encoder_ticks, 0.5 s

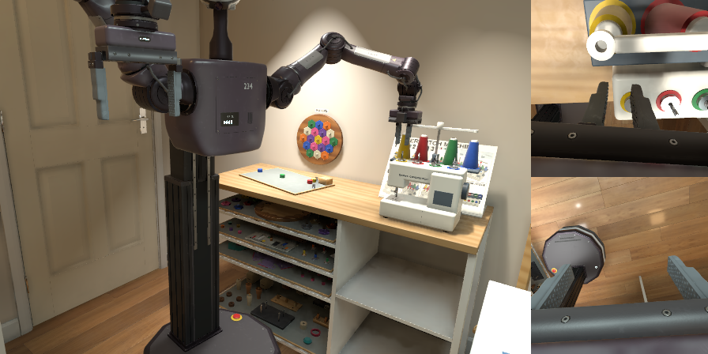R joints -2 143 5 96 -84 53 103, 399 -433 1201, 0 0 -100, 0 -100 0, 110. L joints -8 125 -25 76 -65 42 -9, 344 665 1041, 0 0 -100, 100 2 0, 25. Torso joints 717. Base. Camera 959 -711 1251, -68 69 -25, 71 71 3
2027,3678,2107,3143,1096,2652,3219,110,1960,3476,1764,2909,1308,2527,1949,25,717,0,0,2048

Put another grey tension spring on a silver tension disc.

2025,3679,2107,3142,1097,2652,3219,110,2254,3483,1439,3025,1356,2458,1871,25,717,0,0,2048
